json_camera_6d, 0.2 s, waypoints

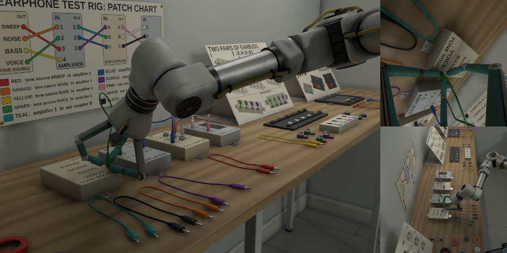R -185 96 812, -46 68 57, -61 -71 36, 16, tips 0 -16 161, 12 7 166, -12 7 166. Base. Camera 318, 0 -97 -25
{"arm": {"position": [-0.185, 0.096, 0.812], "rotation": [-0.643, 0.186, -0.743, -0.614, -0.705, 0.355], "gripper": 0.016, "thumb": [0.000, -0.016, 0.161], "index": [0.012, 0.007, 0.166], "middle": [-0.012, 0.007, 0.166]}, "base": [0.000, 0.000, 0.000]}

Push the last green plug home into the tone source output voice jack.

{"arm": {"position": [-0.184, 0.098, 0.811], "rotation": [-0.643, 0.188, -0.742, -0.616, -0.703, 0.356], "gripper": 0.022, "thumb": [0.000, -0.025, 0.166], "index": [0.012, 0.007, 0.166], "middle": [-0.012, 0.007, 0.166]}, "base": [0.000, 0.000, 0.000]}
